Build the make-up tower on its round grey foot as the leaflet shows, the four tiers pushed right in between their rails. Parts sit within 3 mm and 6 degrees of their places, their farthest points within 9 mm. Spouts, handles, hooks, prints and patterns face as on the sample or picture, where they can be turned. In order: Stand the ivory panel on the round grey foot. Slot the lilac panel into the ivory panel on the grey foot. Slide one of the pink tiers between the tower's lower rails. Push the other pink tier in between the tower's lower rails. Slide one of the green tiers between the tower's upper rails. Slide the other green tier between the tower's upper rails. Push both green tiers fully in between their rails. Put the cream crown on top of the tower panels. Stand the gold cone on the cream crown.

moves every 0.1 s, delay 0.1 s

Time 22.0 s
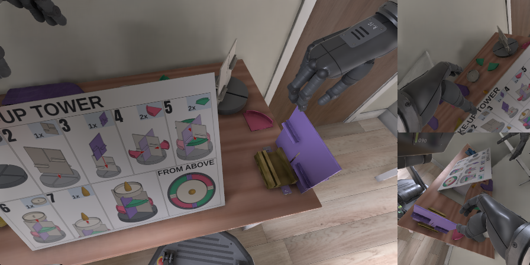C557 R554567309500600500402500483028t515525624i524568626m506568625r490540566l478539559e626545264 L443532310500600500488500401096t515512623i521394624m504394625r487393622l472396602e377502241 E507548

R506510489
R502506496500499500500
hold
hold
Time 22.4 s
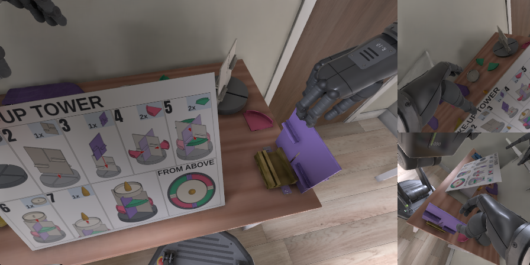C557 R556570305500600500402500479028t515525624i524568626m506568625r490540566l478539559e627546261 L443532310500600500488500401096t515512623i521394624m504394625r487393622l472396602e377502241 E507548

hold
hold
R499499500
R499500501
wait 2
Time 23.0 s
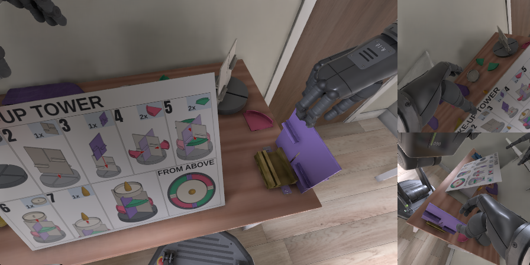C557 R555570306500600500402500479028t515525624i524568626m506568625r490540566l478539559e627546261 L443532310500600500488500401096t515512623i521394624m504394625r487393622l472396602e377502241 E507548

R500499500
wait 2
R499505500t500504501i500494500m500495500
R499512500
R499519499t500505500i500494500m500495500
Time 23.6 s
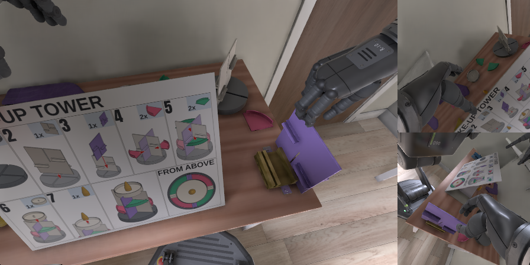C557 R555571306500600500402500479023t515527625i524565626m506566626r490540566l478539559e627547261 L443532310500600500488500401096t515512623i521394624m504394625r487393622l472396602e377502241 E507548

R500521499t500506500i500494500m500494500
R500520499t500506500i500494500m500495500
R500515500t500505500i500493500m500494500
R500510500t500506500i500493500m500494500
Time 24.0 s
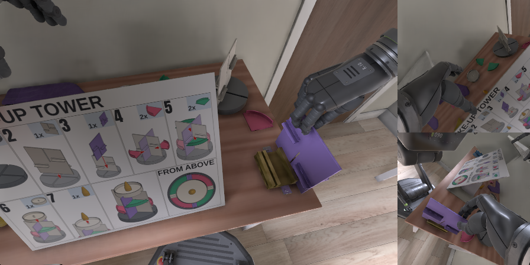C557 R555579306500600500402500479009t515534625i524557626m506559626r490540566l478539559e628550260 L443532310500600500488500401096t515512623i521394624m504394625r487393622l472396602e377502241 E507548

R500505500t500506499i500494499m500494499
R500502499t500506499m500494499
Rt500506498i499495498m500498499
Rt501515494i497491497m500495497r500500497l501500498
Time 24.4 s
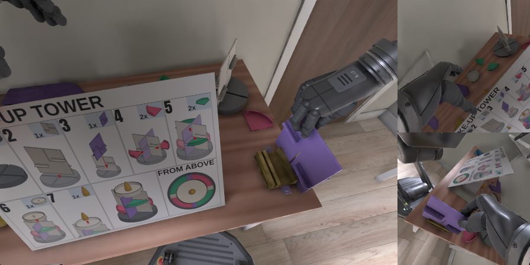C557 R555581306500600500402500479001t515537625i524552626m506553625r490540566l478539559e628551260 L443532310500600500488500401096t515512623i521394624m504394625r487393622l472396602e377502241 E507548

Rt503524490i496488495m499491495
Rt503524489i496487494m499490494r500500497l501501497
Rt503524490i497486494r500500497
Rr500500497l501500498
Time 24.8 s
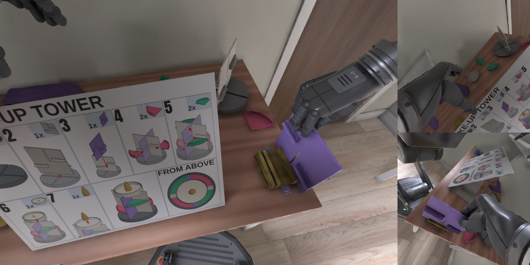C557 R555581306500600500402500479000t515539624i523552626m506552625r490540563l479540556e628551260 L443532310500600500488500401096t515512623i521394624m504394625r487393622l472396602e377502241 E507548

Rr500500497l500500498
Rm499491495r500500497l500500498
R500497499
R500493499r500501497l500501498
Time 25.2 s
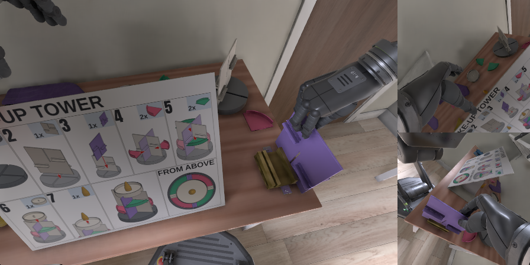C557 R555581306500600500402500479000t515539624i525552626m506552624r490540559l479540554e628551259 L443532310500600500488500401096t515512623i521394624m504394625r487393622l472396602e377502241 E507548

R500484500e499491502
R500475500
R499468501500502500500r500501499l500501499
R498467502499505500500
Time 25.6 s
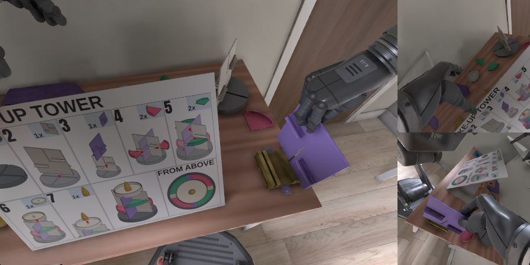C557 R555573306500600500402500480000t515539624i525551626m506553625r490541557l478541552e627547261 L443532310500600500488500401096t515512623i521394624m504394625r487393622l472396602e377502241 E507548

R498468504498509500500
R498470507498513501500r499501499
R497472508498517501500
R496473510498520501500
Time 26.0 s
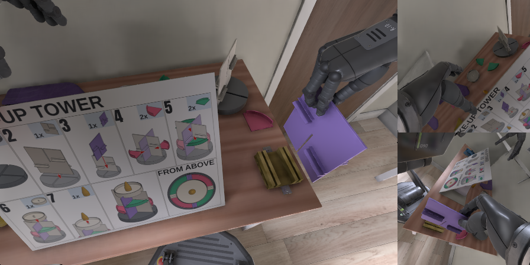C557 R554563308499600498400499493000t515539624i525551626m506553625r490542556l478542551e627544262 L443532310500600500488500401096t515512623i521394624m504394625r487393622l472396602e377502241 E507548

R496472510497521501500e498483500
R495472511497521501500
R496473510497521501500
R496474510498521501500
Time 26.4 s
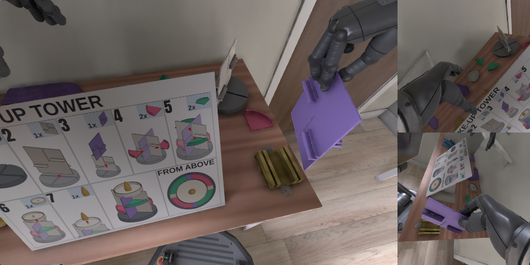C557 R552552312497600494402498521000t515539624i525551626m506553625r490542556l478542551e626538262 L443532309500600500488500401096t515512623i521394624m504394625r487393622l472396602e377502241 E507548

R496474511498521501500
R495475512497521501500
R495476512497521502500t504524489
R495478512498521502500
